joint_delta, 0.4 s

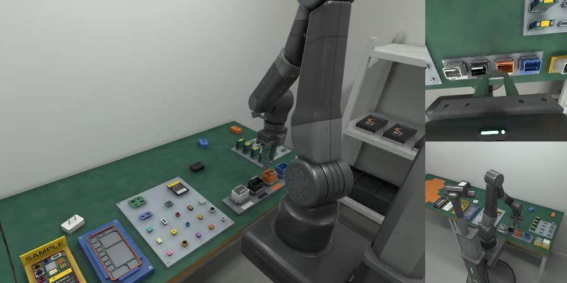R joints 19 22 123 -1 35 -18, 309 -155 125, 0 -1 -100, 1 -100 1, 32. Torso joints 475. Base. Camera -154 569 643, 63 -61 -48, -66 -74 6

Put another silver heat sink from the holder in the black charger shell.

R399478567506457595491
